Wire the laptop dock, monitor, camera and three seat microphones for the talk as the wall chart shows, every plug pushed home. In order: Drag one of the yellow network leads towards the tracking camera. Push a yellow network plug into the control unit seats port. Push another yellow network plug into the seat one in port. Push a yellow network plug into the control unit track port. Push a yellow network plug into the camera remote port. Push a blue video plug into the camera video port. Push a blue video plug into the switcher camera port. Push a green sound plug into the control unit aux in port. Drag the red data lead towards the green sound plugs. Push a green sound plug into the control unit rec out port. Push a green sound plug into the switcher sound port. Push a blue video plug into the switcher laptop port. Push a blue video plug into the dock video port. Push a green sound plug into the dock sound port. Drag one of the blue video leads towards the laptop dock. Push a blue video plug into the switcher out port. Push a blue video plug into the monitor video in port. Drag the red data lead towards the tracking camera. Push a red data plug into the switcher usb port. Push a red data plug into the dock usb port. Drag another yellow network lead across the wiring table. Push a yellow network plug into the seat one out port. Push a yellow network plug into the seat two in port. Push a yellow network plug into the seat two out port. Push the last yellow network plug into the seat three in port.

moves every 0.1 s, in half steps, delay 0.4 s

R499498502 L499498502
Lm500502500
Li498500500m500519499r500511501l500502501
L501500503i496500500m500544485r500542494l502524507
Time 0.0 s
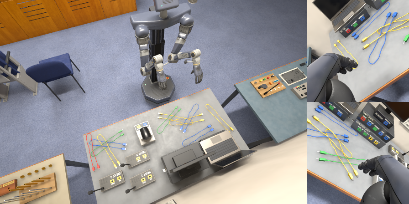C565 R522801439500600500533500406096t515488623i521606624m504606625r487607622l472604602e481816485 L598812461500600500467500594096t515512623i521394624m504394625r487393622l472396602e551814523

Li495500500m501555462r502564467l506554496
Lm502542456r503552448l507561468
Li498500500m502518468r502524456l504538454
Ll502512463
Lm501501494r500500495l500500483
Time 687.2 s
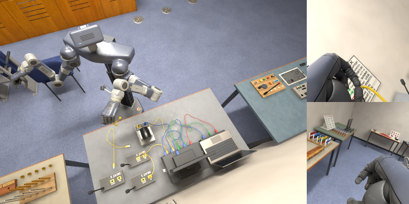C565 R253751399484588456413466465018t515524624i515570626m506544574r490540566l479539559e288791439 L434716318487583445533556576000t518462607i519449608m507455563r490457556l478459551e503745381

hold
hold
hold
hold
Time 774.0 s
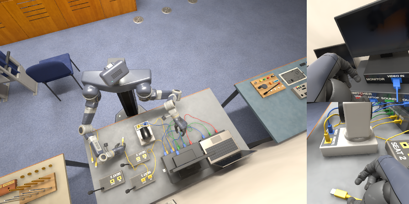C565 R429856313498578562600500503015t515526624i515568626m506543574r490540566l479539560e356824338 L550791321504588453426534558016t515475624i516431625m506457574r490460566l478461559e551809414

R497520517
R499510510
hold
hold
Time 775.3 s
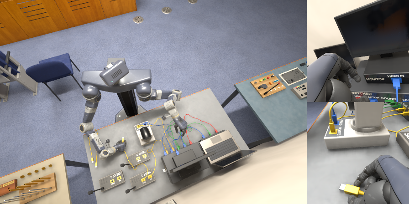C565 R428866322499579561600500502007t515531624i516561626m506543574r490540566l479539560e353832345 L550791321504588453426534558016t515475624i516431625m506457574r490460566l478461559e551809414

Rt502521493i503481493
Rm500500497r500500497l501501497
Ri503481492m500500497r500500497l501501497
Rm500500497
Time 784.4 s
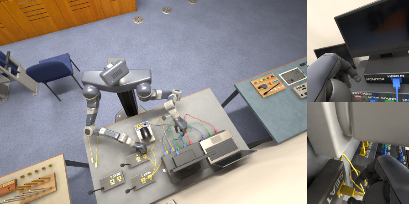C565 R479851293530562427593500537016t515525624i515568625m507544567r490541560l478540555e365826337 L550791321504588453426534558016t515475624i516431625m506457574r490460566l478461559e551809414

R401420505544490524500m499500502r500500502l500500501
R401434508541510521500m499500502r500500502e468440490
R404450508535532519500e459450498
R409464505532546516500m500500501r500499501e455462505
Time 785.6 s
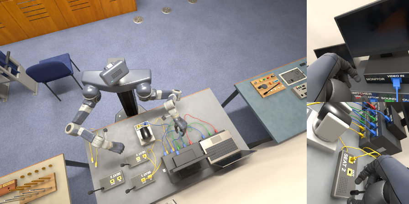C565 R431816296495599486600505498016t515525625i515569625m506543574r490540566l478539559e344795331 L550791321504588453426534558016t515475624i516431625m506457574r490460566l478461559e551809414

R439502498514558489500e452512542
R441502497511556486500
R442504495510556484500
R443506497510558484500
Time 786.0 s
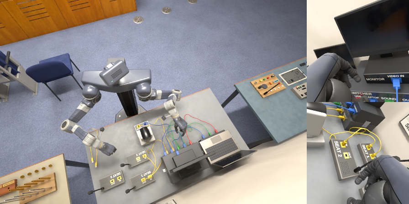C565 R417815297497600503590504457016t515525625i515569625m506543574r490540566l478539559e333796338 L550791321504588453426534558016t515475624i516431625m506457574r490460566l478461559e551809414

R446508497509558483500
R449510497506556483500e470524549
R449510497503556483500e473522549
R451512496502558482500
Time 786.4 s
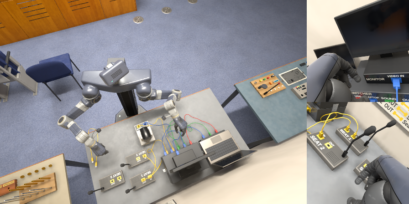C565 R405816296511599511564501424016t515525625i515569625m506543574r490540566l478539559e323801348 L550791321504588453426534558016t515475624i516431625m506457574r490460566l478461559e551809414

R452514494502558482500
R456516493499556482500
R459518493497556483500
R459518493496558484500e504534530
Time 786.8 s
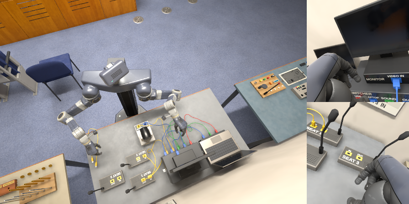C565 R394818295528596507526499404016t515525625i515569625m506543574r490540566l478539559e317806359 L550791321504588453426534558016t515475624i516431625m506457574r490460566l478461559e551809414

R462520493494558486500e507532524
R466522491493558484500e514536517
R468526490492558486500e523540509
R469528489490558487500e528540500
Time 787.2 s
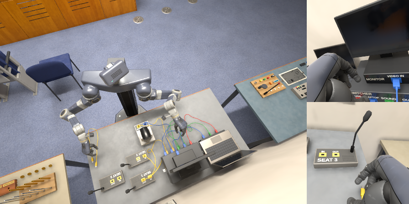C565 R385821292541591491483498401016t515525625i515569625m506543574r490540566l478539559e316815368 L550791321504588453426534558016t515475624i516431625m506457574r490460566l478461559e551809414

R473530487492558489500e531538492
R477534486492560491500e538534482
R482538484492560494500e543530472
R486544483494560494500e547524462
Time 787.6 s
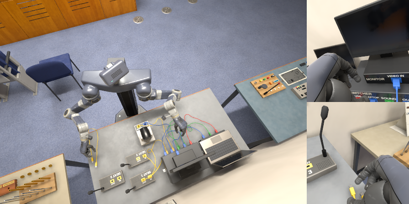C565 R377826289542585468443497418016t515525625i515569625m506543574r490540566l478539559e319823372 L550791321504588453426534558016t515475624i516431625m506457574r490460566l478461559e551809414

R490554482497558497500e551520455
R500570486499550499500e551524466
R509582492501538499500e548528483
R513574499501522499500e534524500
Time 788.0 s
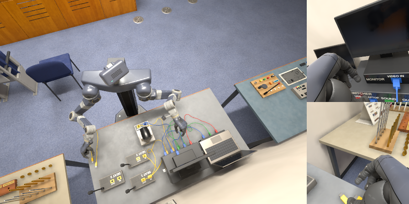C565 R372834285529580447413498451016t515525625i515569625m506543574r490540566l478539559e327830369 L550791321504588453426534558016t515475624i516431625m506457574r490460566l478461559e551809414

R514556506e518518510
R508528509
R501508504
hold
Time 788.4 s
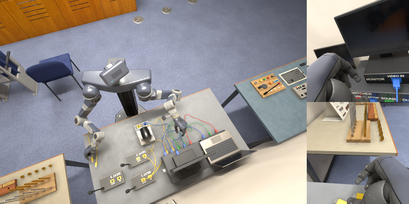C565 R371848281509579439401500485016t515525625i515569625m506543574r490540566l478539559e337836362 L550791321504588453426534558016t515475624i516431625m506457574r490460566l478461559e551809414

hold
R501518487
R503536475
R503538472
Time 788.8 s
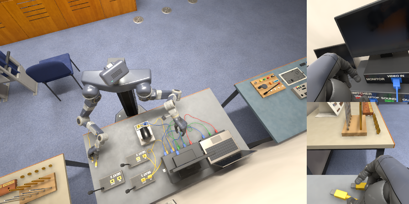C565 R373856282507579439401500489016t515525625i515569625m506543574r490540566l478539559e340838364 L550791321504588453426534558016t515475624i516431625m506457574r490460566l478461559e551809414

R502530476
R502524482
R501518487e503498492
R500510494e500496494
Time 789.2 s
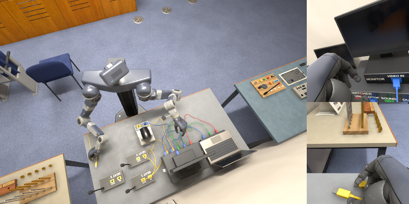C565 R373860279507579439401500489016t515525625i515569625m506543574r490540566l478539559e341839363 L550791321504588453426534558016t515475624i516431625m506457574r490460566l478461559e551809414

Re499498499
hold
hold
Rt500506500i500495500
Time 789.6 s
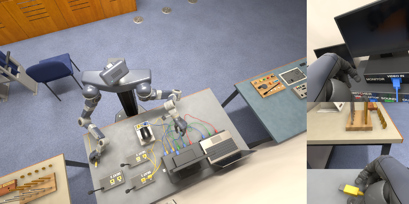C565 R374866274507579439401500489016t515525625i515569625m506543574r490540566l478539559e343839362 L550791321504588453426534558016t515475624i516431625m506457574r490460566l478461559e551809414

hold
Ri500495500
Rt499505500i500495500
Rt499505500i500495500
Rt499505500i500495500
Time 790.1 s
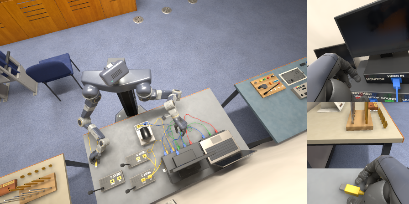C565 R374866274507579439401500489014t516526625i515568625m506543574r490540566l478539559e343839361 L550791321504588453426534558016t515475624i516431625m506457574r490460566l478461559e551809414

Rt499502499i500498499
Rt500509497i501491497m500500499r500500499
Rt502516494i503484494m500500497r500500497l501501498
Rt501515495i502486495
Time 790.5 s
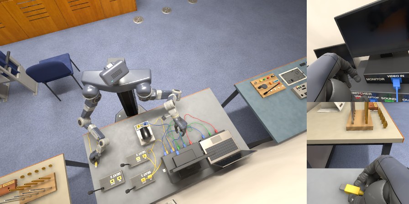C565 R374866274507579439401500489005t515533625i515562626m506543574r490540566l478539559e343839361 L550791321504588453426534558016t515475624i516431625m506457574r490460566l478461559e551809414

Rt501509497i502492497m500500497r500500497l501501497
Rm500500497r500500497
Rm500500497l501500498
Ri501491498m500500497r500500497l500500498
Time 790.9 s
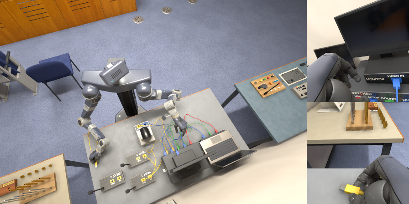C565 R374866274507579439401500489003t515534624i516560625m506543573r490540565l478539559e343839361 L550791321504588453426534558016t515475624i516431625m506457574r490460566l478461559e551809414

hold
R499484501m500500497r500501497l500500498
R500458503
R504428504501500501500m500500497r500501498l500501498e496478470
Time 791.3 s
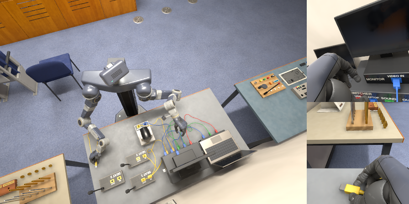C565 R374866274507579439401500489003t515535624i516561625m506544569r490540561l479540556e343839361 L550791321504588453426534558016t515475624i516431625m506457574r490460566l478461559e551809414

R508404506507500501500e499462450
R514396506514488503500e496452445
R520408506521468504500t501510497i501489496m500501498r500501499l500501499e487450456
R521424504525454506500t501508498i501491497e480450466
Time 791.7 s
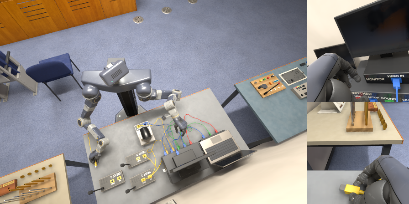C565 R374860274507579439401500489003t515535624i516561626m506544566r490541558l479540553e342836358 L550791321504588453426534558016t515475624i516431625m506457574r490460566l478461559e551809414

R521434504525450509500r500501499l500501499e479452473
R523444506524448510500r499501499e482452476
R525452506521448513500t501509497e485452476
R527456504520448514500e489454477
